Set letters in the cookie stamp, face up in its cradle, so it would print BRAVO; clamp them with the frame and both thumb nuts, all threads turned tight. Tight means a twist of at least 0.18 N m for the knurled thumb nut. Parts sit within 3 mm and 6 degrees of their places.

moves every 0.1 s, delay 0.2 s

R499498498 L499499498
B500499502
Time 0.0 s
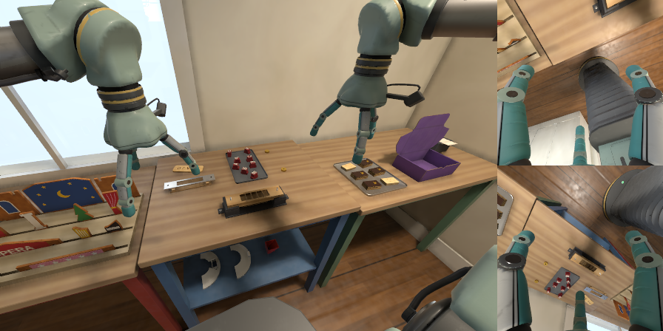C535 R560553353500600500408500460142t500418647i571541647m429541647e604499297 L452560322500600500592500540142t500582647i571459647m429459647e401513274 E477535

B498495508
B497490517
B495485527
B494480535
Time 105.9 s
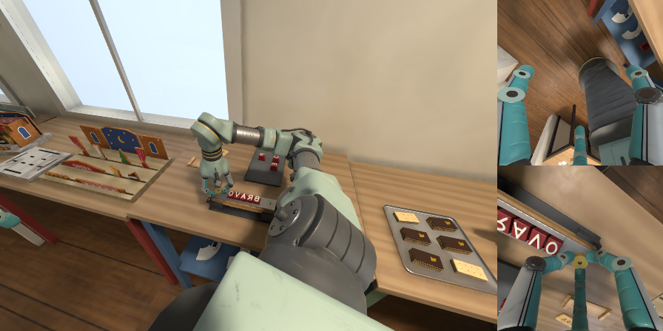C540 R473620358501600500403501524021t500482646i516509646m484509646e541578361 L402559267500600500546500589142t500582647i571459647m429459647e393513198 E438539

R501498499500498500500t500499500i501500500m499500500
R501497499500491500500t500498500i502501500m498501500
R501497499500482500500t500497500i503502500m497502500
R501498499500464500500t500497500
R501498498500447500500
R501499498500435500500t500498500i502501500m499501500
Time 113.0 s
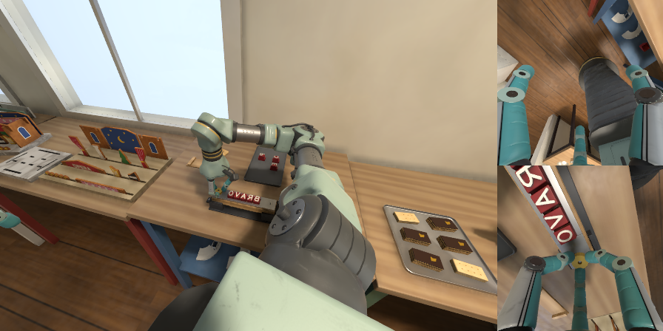C540 R473620358500600500403500477020t500482645i516508645m485509645e542575361 L402559267500600500546500589142t500582647i571459647m429459647e393513198 E438539

Rt500509496i488495494m509493495
Rt500508496i489495495
Rm509494495
Ri490495495
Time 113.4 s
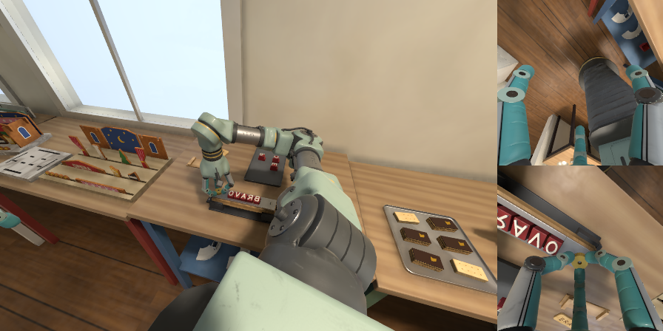C540 R475621361500600500403500523020t500482645i515509645m484508645e543578364 L403560271500600500547500589142t500582647i571459647m429459647e394513202 E438539

Rt500507497i492496496m507495496
R501497499t500502499i497499499m502498499
R501497499501498500500t500499500i501500500m499500500
R501497499501491500500t500498500i502501500m498501500
R501497498500481500500t500497500i502502500m498501500
R501497498500464500500m498501500
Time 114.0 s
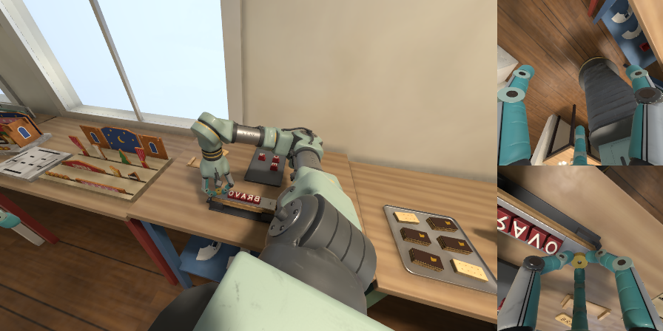C540 R475621361500600500403500523024t500480646i517509646m482509646e543578364 L403560271500600500547500589142t500582647i571459647m429459647e394513202 E438539

R501498499500447500500i502502500
R501499499500435500500i502501500m499501500
R501499499500428500500t500499500i503501500m499502500
R501498498500426500500t500498501i502501501m498502501
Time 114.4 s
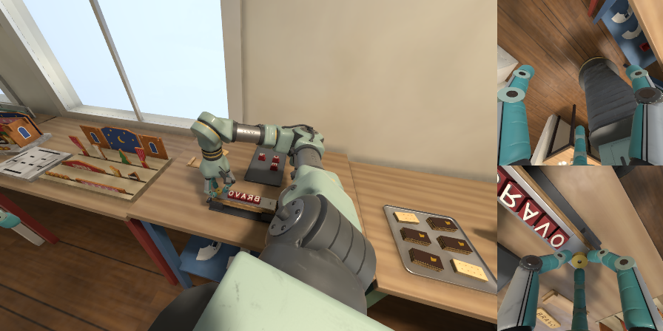C540 R475620361500600500401500486028t500477646i518511646m480510646e543576365 L403560271500600500547500589142t500582647i571459647m429459647e394513202 E438539

R501498499500425500500i502501501
R501498498500425500500
R501499499500425500500
R500499499500425500500
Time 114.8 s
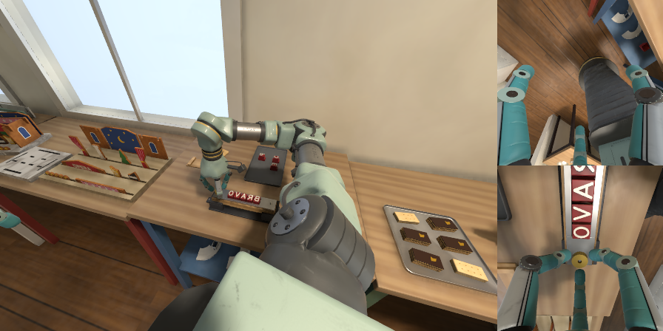C540 R475620361500600500438500421033t500475647i521512647m479512646e544571365 L403560271500600500547500589142t500582647i571459647m429459647e394513202 E438539

R500499499500425500500
R500498499500425500500
R501498498500426500500
R501498499500426500500
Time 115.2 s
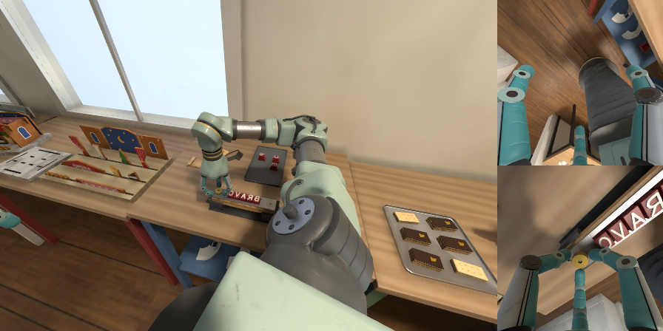C540 R475620361500600500512500401033t500475647i521512647m479512646e545568365 L403560271500600500547500589142t500582647i571459647m429459647e394513202 E438539

R501498498500425500500
R501498499500425500500
R501499499500425500500
R500498499500425500500
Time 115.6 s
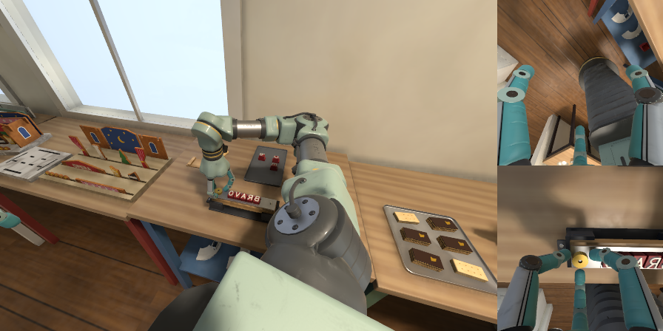C540 R475620361500600500578500437033t500475647i521512647m479512646e545566366 L403560271500600500547500589142t500582647i571459647m429459647e394513202 E438539

R500499499500425500500
R500498498500425500500
R501498498500425500500
R501498498500425500500
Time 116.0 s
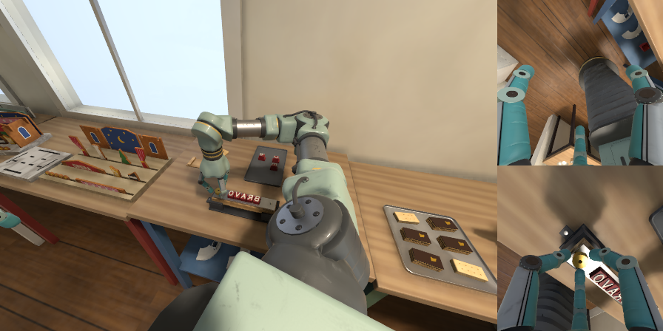C540 R475620361500600500599500510033t500475647i521512647m479512646e545565366 L403560271500600500547500589142t500582647i571459647m429459647e394513202 E438539

R501499499500425500500
R500499499500425500500
R500499499500425500500
R500498499500425500500
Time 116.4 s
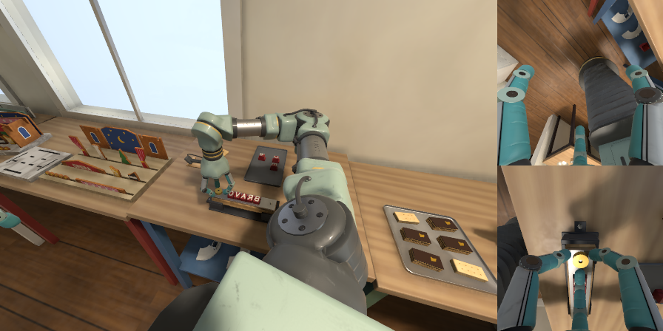C540 R475620361500600500563500577033t500475647i521512647m479512646e545564366 L403560271500600500547500589142t500582647i571459647m429459647e394513202 E438539

R501498499500425500500
R501498499500425500500
R501498499500428500500
R500499498500446500500
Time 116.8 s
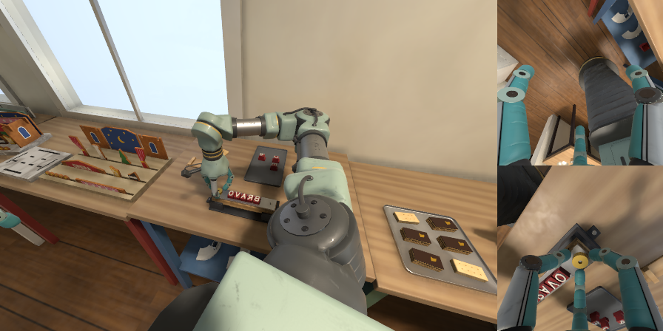C540 R475620361500600500490500600033t500475647i521512647m479512646e545563366 L403560271500600500547500589142t500582647i571459647m429459647e394513202 E438539

hold
hold
hold
R501498499
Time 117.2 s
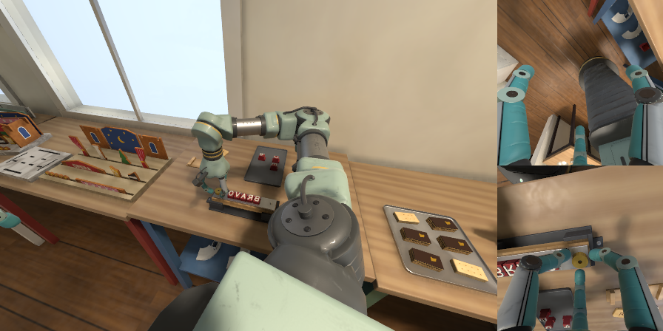C540 R475620361500600500440500580033t500475647i521512647m479512646e545562366 L403560271500600500547500589142t500582647i571459647m429459647e394513202 E438539

hold
R501498499
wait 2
Rt500505500i495497500m504498500
R500499499500502500500
R500499498500508500500t500505500m504498500
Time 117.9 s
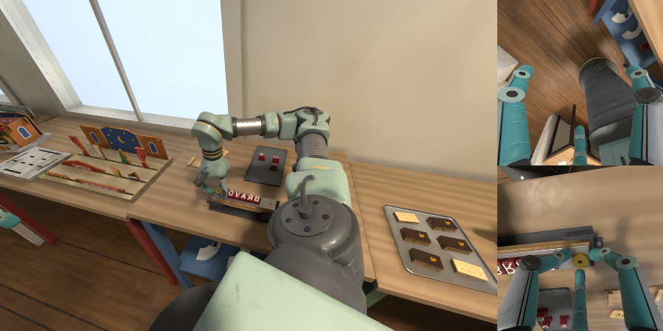C540 R475620361500600500438500579033t500475647i521512647m479512646e545562366 L403560271500600500547500589142t500582647i571459647m429459647e394513202 E438539

R500499498500518500500t500503499i497498499m503499499
R501499498500536500500t500507497i492495496m508496496
R501499499500553500500t500510495i487493493m512493493
R501499499500566500500t500509496i488494494m511492494
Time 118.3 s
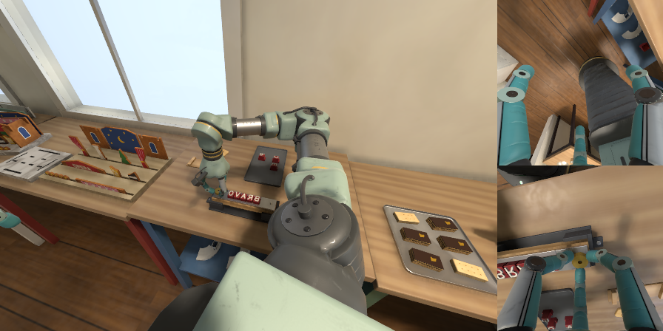C540 R475620361500600500446500584024t500481647i517509647m483511646e545562366 L403560271500600500547500589142t500582647i571459647m429459647e394513202 E438539

R501498499500572500500t500509496i487494493m511491494
R501498499500574500500t500510496i486493493m512490494
R501498499500575500500i485493493
R500498498500575500500
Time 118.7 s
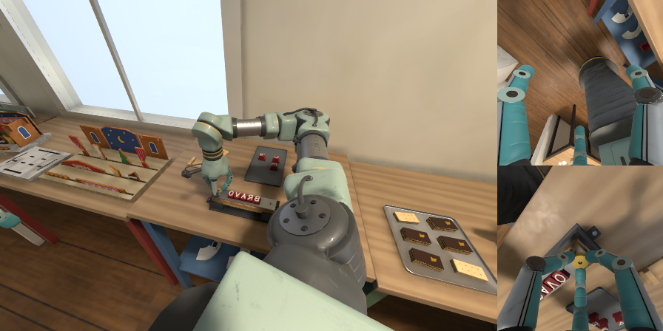C540 R475621361500600499509501600021t500482646i516508646m484510645e545563366 L403560271500600500547500589142t500582647i571459647m429459647e394513202 E438539

R500498498500575500500i486494493
R500498498500575500500i487494494m512493494
R501498498500575500500t500509496i489494494m511493494
R501498498500575500500t500508497i490495495m510494495
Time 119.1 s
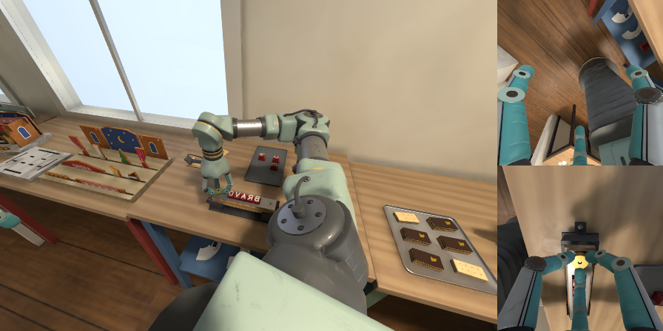C540 R475621361500600499576501565021t500482646i515509646m483509646e545564366 L403560271500600500547500589142t500582647i571459647m429459647e394513202 E438539

R501498498500575499500t500507497
R500498499500575499500m509494496
R500498499500575499500i491496496
R500498499501575500500t500507497
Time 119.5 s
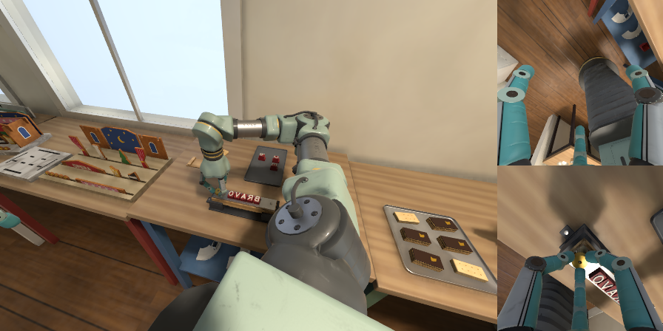C540 R475621361500600499600500493021t500481646i515509646m484509646e546565366 L403560271500600500547500589142t500582647i571459647m429459647e394513202 E438539

R500498498501575500500i492496496m508494496
R501498498501575500500t500506497
R500498498500575500500
R500498499500575500500m508495496
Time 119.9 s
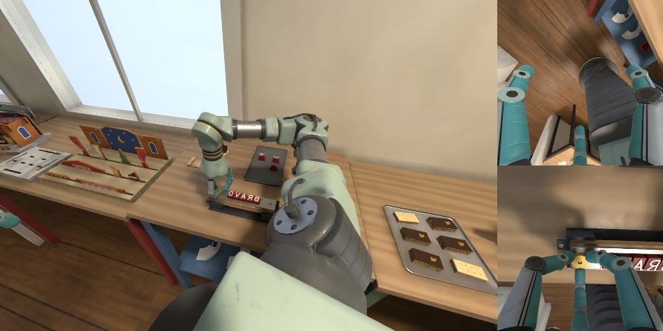C540 R475620361500600500566500425021t500482646i516509646m483510646e545567366 L403560271500600500547500589142t500582647i571459647m429459647e394513202 E438539

R500498499500575500500
R500498499500575500500t500507497i490495495m509494495
R500498499500575500500t500507497i489495495m509493495
R500498499500575500500
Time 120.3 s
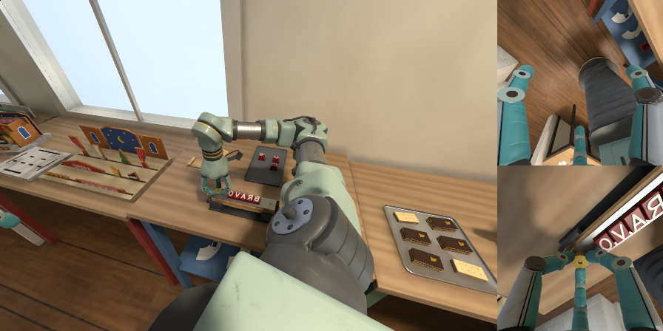C540 R473620358500600500494500400021t500482646i516509646m484510646e543569362 L402559267500600500546500589142t500582647i571459647m429459647e393513198 E438539

R500498499501575500500t500508497i488495494m509493495
R500498499501576500500
R500498499501576500500
R500498499500575500500
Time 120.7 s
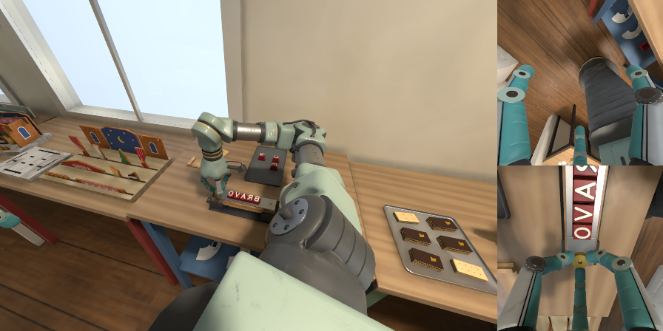C540 R473620358500600500426500433021t500482646i516509646m484509646e543572362 L402559267500600500546500589142t500582647i571459647m429459647e393513198 E438539

R501498499500571500500i489495495
R501498499500553500500
R501498499500532500500
Rt500507497i490496496m509494496
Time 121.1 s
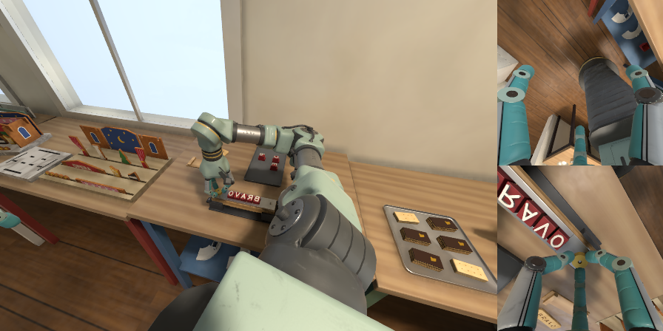C540 R473620358500600500400500504021t500481646i516509646m484509646e542576361 L402559267500600500546500589142t500582647i571459647m429459647e393513198 E438539

hold
Rm508494496
Ri491496496
Rt500505498i493497497m506496497
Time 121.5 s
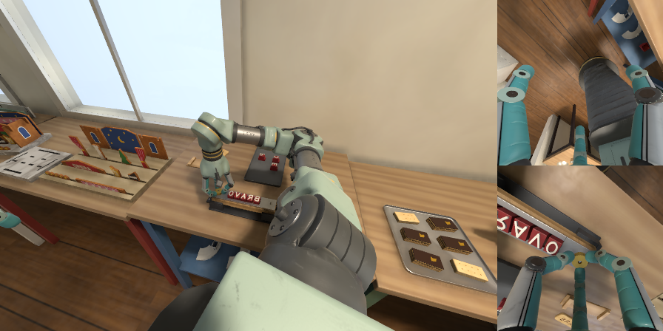C540 R475621361500600500403500523021t500481646i516509646m483509646e543577364 L403560271500600500547500589142t500582647i571459647m429459647e394513202 E438539

Rt500502499i498499499m502499499
R501497499500498500500t500499500i501500500m499500500
R501497499500492500500t500498500i502501500m498501500
R501497499500482500500t500497500i503502500m497502500
R500498499500464500500t500496500i503502500m497502500
R500498499500447500500i503502500
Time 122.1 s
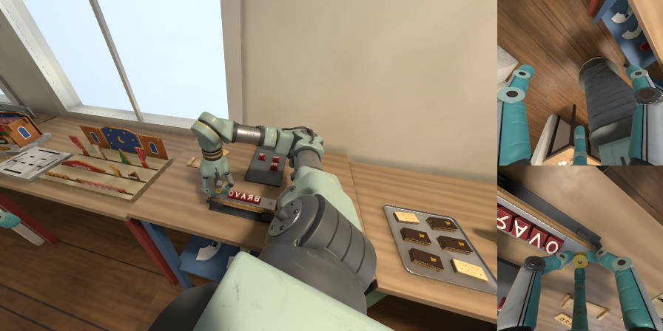C540 R475620361500600500402500521025t500480646i517510647m482510646e543577364 L403560271500600500547500589142t500582647i571459647m429459647e394513202 E438539

R501499498500434500500i503502500
R501499498500428500500t500499500i502501500m499501500
R501499498500426500500
R501498499500426500500
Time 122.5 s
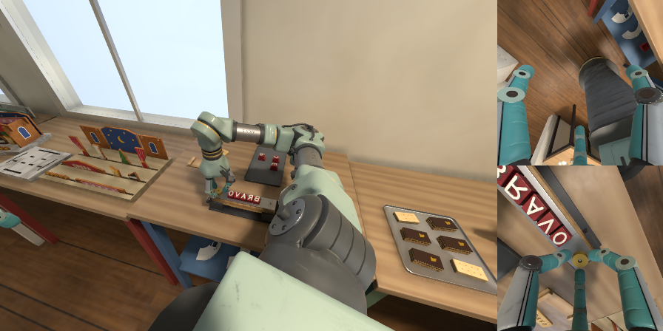C540 R475620361500600500403500477032t500476646i520512647m479512646e543574365 L403560271500600500547500589142t500582647i571459647m429459647e394513202 E438539

R500498499500425501500
R501498499500425501500
R501498499500425500500
R501499498500425500500
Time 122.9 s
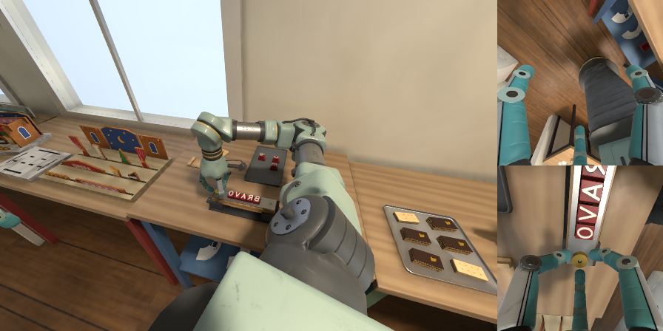C540 R475620361500600500446500416034t500475646i521512647m478512646e544570365 L403560271500600500547500589142t500582647i571459647m429459647e394513202 E438539

R500498498500425500500
R500499499500425500500
R500498499500425500500
R501498499500425500500
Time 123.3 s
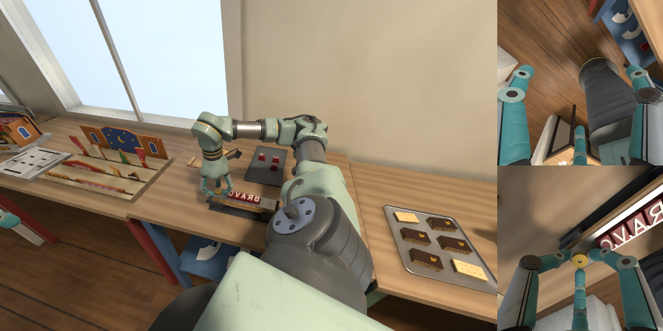C540 R475620361500600500522500402034t500475646i521512647m478512646e545568366 L403560271500600500547500589142t500582647i571459647m429459647e394513202 E438539

R501498499500425500500
R501499499500425500500
R501499498500425500500
R500498498500425501500
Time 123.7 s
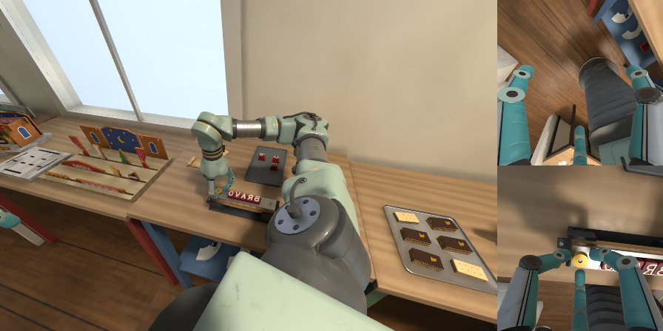C540 R475620361500600500584500446034t500475646i521512647m478512646e545566366 L403560271500600500547500589142t500582647i571459647m429459647e394513202 E438539

R500498498500425500500
R500498499500425500500
R501499499500425500500
R501499499500425500500
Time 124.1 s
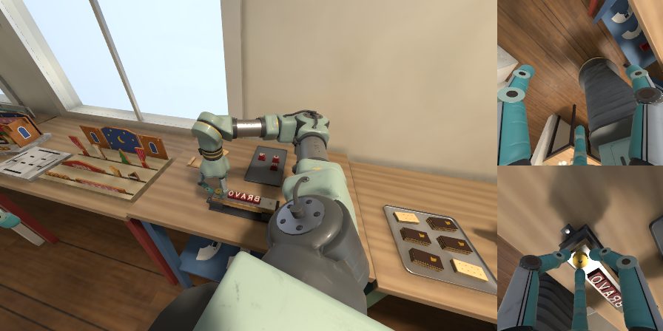C540 R475620361500600500598500521034t500475646i521512647m478512646e545564366 L403560271500600500547500589142t500582647i571459647m429459647e394513202 E438539

R501499499500425500500
R500498499500425500500
R501498498500425500500
R500498499500425500500
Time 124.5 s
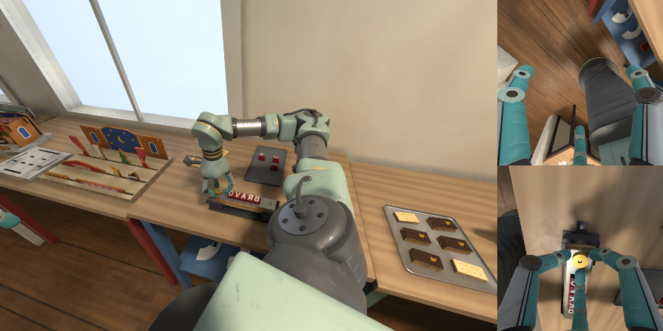C540 R475620361500600500555500584034t500475646i521512647m478512646e545563366 L403560271500600500547500589142t500582647i571459647m429459647e394513202 E438539

R501498498500425500500
R500498499500428500500
R501499499500447500500
R500499499500468500500
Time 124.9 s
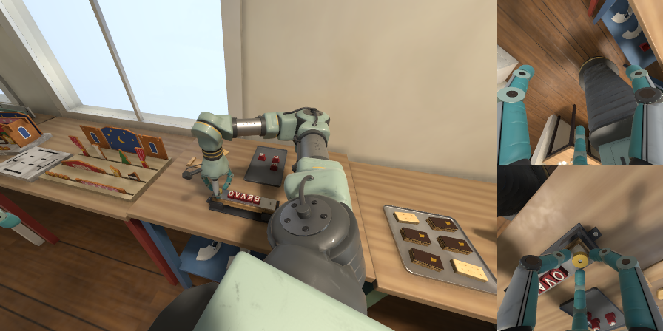C540 R475620361500600500480500598034t500475646i522512647m478512646e545562366 L403560271500600500547500589142t500582647i571459647m429459647e394513202 E438539

hold
hold
hold
hold
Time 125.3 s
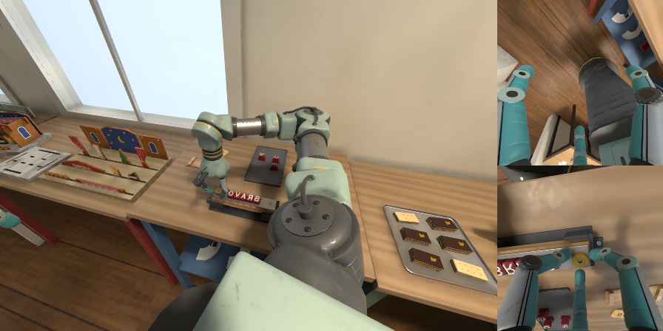C540 R475620361500600500439500579034t500475646i521512647m478512646e545562366 L403560271500600500547500589142t500582647i571459647m429459647e394513202 E438539

Rt500504500i496498500m503498500
R501498498500502500500t500505500m504498500
R501499498500509500500t500505500i496497500m504498500
R501499499500519500500t500501500i498499500m501500500
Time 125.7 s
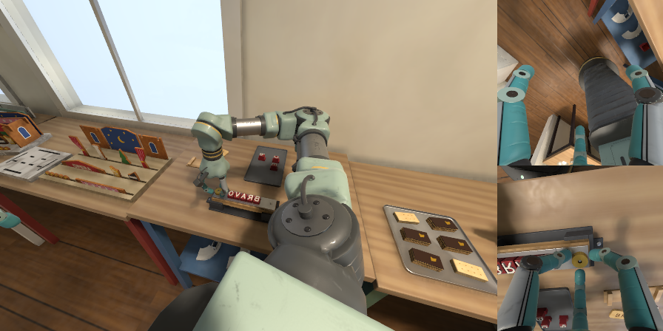C540 R475620361500600500438500578030t500477646i520512647m480511646e545562366 L403560271500600500547500589142t500582647i571459647m429459647e394513202 E438539

R501499499500537500500t500505498i493496497m506496497
R500499499500554500500t500510496i487493494m512493494
R500498499500568500500t500509496i489494494m510494495
R500498499500575500500t500507497
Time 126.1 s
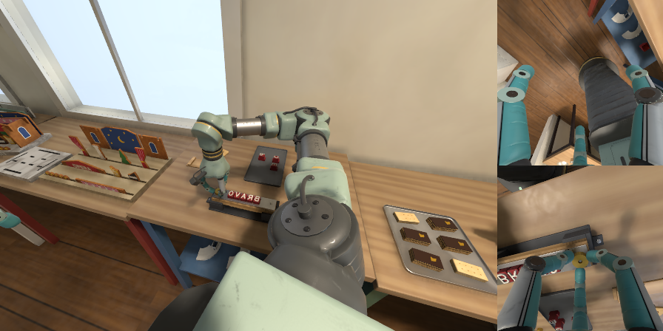C540 R475620361500600500456500590022t500481646i517509646m484510646e545562366 L403560271500600500547500589142t500582647i571459647m429459647e394513202 E438539

R501498499501577500500i490496495m508495496
R501498499501578500500
R501498499501578500500t500508497i489495495m510494496
R501498498500579500500t500507497i490496495m508495496
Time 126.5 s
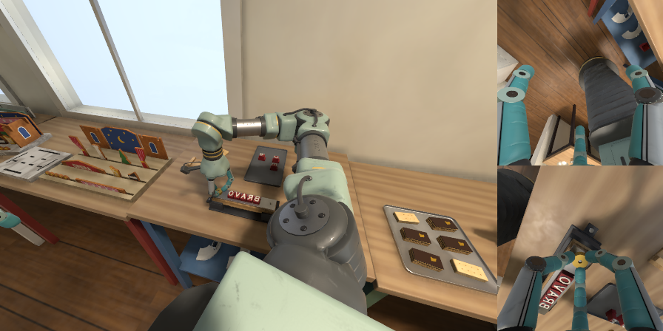C540 R475620361500600500530500595020t500482646i516508646m484509645e545563366 L403560271500600500547500589142t500582647i571459647m429459647e394513202 E438539

R500498498500579500500t500508497i489495495m509494496
R500499498500578500500t500509496i488494494m510493495
R500499498500578500500
R501499498500578500500t500508496i488495494
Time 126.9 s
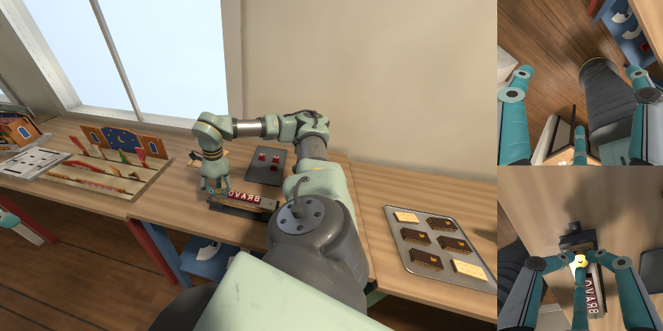C540 R475620361500600500590500543020t500482646i516508646m485509645e545564366 L403560271500600500547500589142t500582647i571459647m429459647e394513202 E438539

R501498498500578500500t500504498i492497497m505496497
R501498498500577500500t500505498
R500499498500570500500t500505498
R500499499501562500500
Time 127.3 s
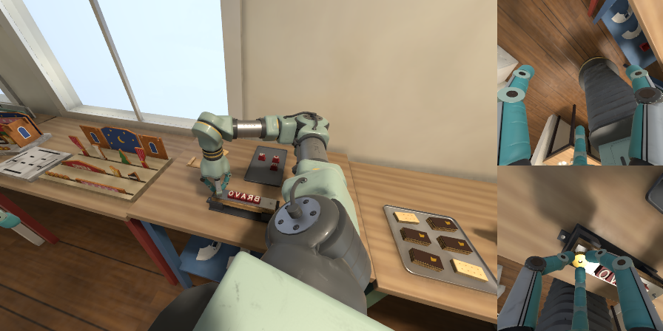C540 R475620361500600500594500465021t500482646i516508646m485509645e545566366 L403560271500600500547500589142t500582647i571459647m429459647e394513202 E438539

R500498499501555500500
R501498499501551500500
R501498499500550500500
R501499499500550500500
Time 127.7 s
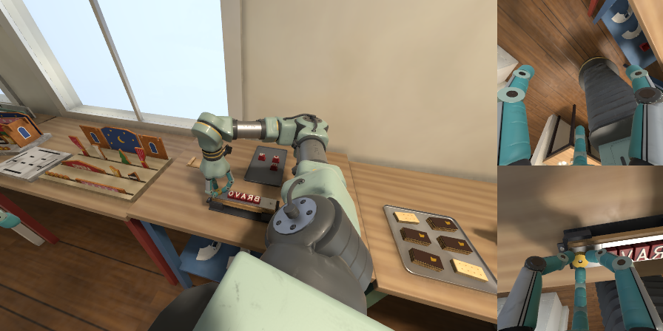C540 R475620361500600500552500415021t500482646i517508646m485510645e545567365 L403560271500600500547500589142t500582647i571459647m429459647e394513202 E438539

R501499499500550500500
R500499498500550500500
R500499498500549500500i491499497m504494498
R500499498500549500500i490500496m504493497
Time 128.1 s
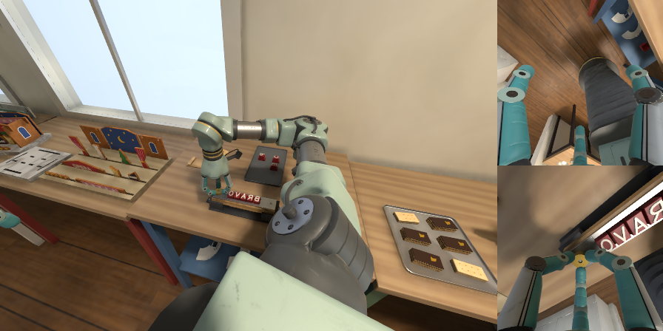C540 R475620361500600500503500400020t500482646i517507646m485510645e545569365 L403560271500600500546500589142t500582647i571459647m429459647e394513202 E438539

R501499498500549500500m503493498
R500500499500548500500t500503499i493502498m501494499
R500501499500540500500i496501499m501497500
R500502500500531500500t500502499i497498499m504498499
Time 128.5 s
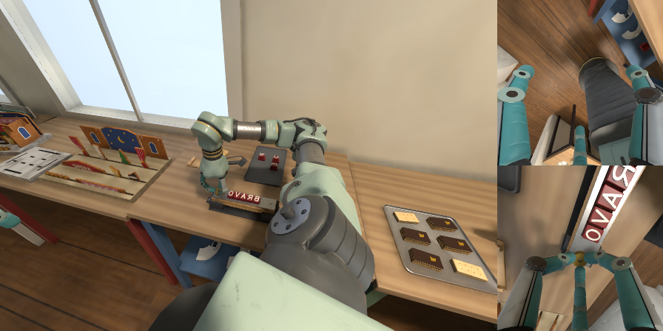C540 R473619358500600500454500411016t500484645i513508644m486508644e543570362 L402559267500600500546500589142t500582647i571459647m429459647e393513198 E438539

R501502500500523500500t500503499i495498498m505498498
R501502499500518500500t500503499i494497498m505497498
R501502499500517500500t500503499i493497497m505496497
R501502499500518500500i493498498
